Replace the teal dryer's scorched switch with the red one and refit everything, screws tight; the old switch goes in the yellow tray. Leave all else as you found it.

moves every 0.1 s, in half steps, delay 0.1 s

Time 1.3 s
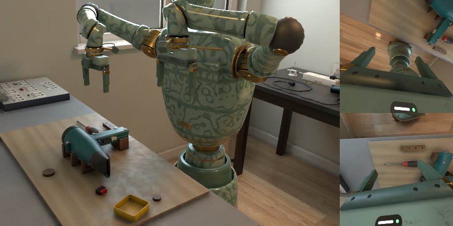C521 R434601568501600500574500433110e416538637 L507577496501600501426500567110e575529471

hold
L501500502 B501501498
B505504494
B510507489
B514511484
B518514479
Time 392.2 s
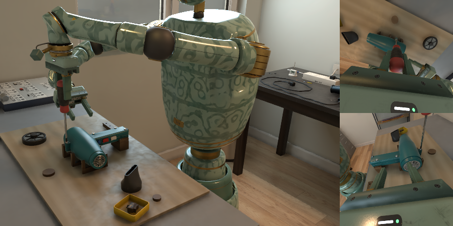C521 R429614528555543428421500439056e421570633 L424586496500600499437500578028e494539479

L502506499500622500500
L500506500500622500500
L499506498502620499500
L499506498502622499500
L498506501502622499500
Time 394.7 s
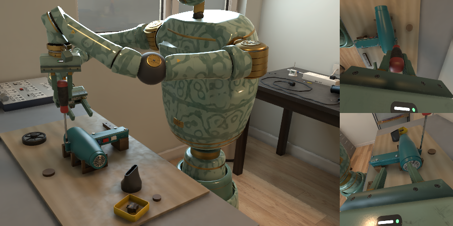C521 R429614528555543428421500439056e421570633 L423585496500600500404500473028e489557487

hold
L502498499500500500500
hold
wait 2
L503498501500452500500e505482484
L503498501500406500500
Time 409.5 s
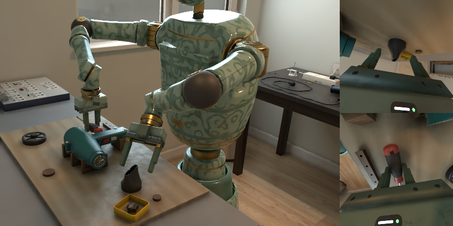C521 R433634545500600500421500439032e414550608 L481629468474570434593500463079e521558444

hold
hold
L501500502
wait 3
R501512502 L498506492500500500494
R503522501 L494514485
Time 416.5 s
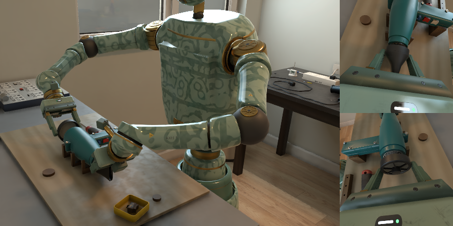C521 R418627521547562437421498439078e417571620 L456630472459571557581500559059e550577436

R511508491
R503502498
hold
hold
hold
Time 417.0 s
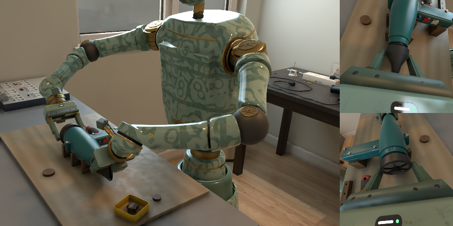C521 R421629519548557434419500441081e418574619 L456630472459571557581500559059e550576436

R506498494501500502500 L495498507
R510498490 L489498513
R511498487 L490498515
R509498488 L491500512
R509498488 L491500512
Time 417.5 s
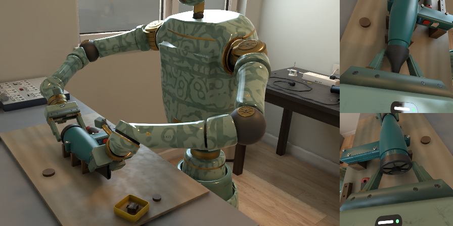C521 R422629517548558434419500441082e418574618 L455630474459571557581500559059e548577436

R510500490 L492498511
R506500494 L496498509
hold
L501498502
hold
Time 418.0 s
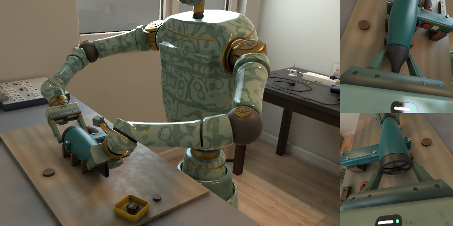C521 R424629514548558434419500441082e418575616 L453630476459571557581500559059e546577437

R502498499
R504498495 L498500505
R506500494 L495502507
R508502491 L491502512
R513502486 L489502518
R515504482 L488504520503500501500
R517504481 L486504524
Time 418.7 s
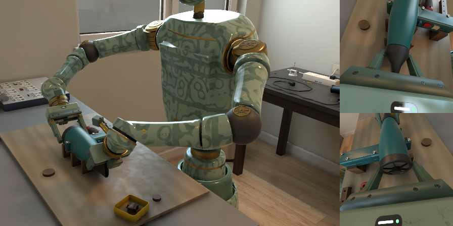C521 R424629514547558434419500441082e417575616 L453630476459572556581500559059e546577437

R516506479
R517504481e497500483
R514504485 L490504519e490500503
R510502490 L493502513
R508500493 L496500509
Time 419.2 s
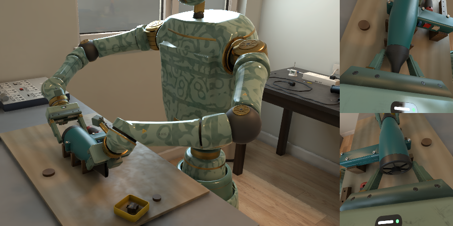C521 R424629514547559434419500442082e417574616 L453630476459572556581500559059e546576437

R503500498 L500500504
hold
hold
R501498502 L503498501
R498498505 L503498498
L503498498
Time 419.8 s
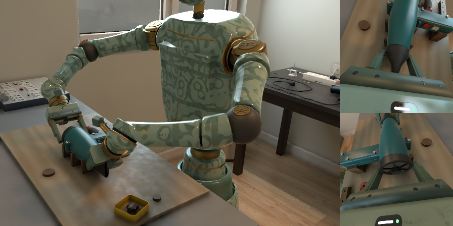C521 R424629514548558434419500441082e417574616 L453630476459571557581500559059e546576437

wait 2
R501498502 L502498499
R502498499500500500516 L501498502500500500517
hold
L501500502
hold
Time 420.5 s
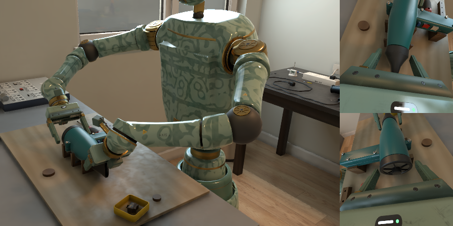C521 R424629514548558434419500441098e417574616 L453630476459571557581500559076e546577437

R499498503 L502498499
R492488514 L509484488
R481474527 L518466479
R474456540 L526448469
R470444544 L529434463
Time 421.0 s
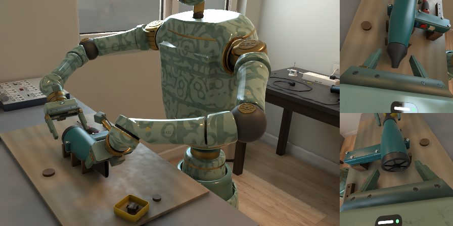C521 R421625518548558434419500441098e417572619 L455625473459571557581500559076e548575436

R469432543 L528422464
R473430538 L524422470
R481438531 L519432478
R486450524 L515446482e512470493
R490464515 L509462488e509476495
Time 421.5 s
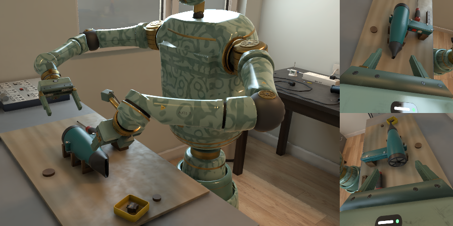C521 R414608528548558434419500441098e418564628 L461606464459571557581500559076e556566432

R493476508 L505474493
R497486504 L503486496
hold
hold
hold
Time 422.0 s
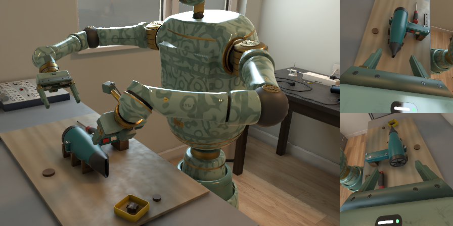C521 R413604530548558434419500441098e418562630 L462602463459571557581500559076e558562432

hold
hold
hold
hold
hold
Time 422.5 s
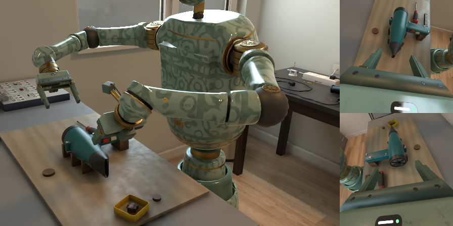C521 R413604530548558434419500441098e418562630 L462602463459571557581500559076e558562432

done
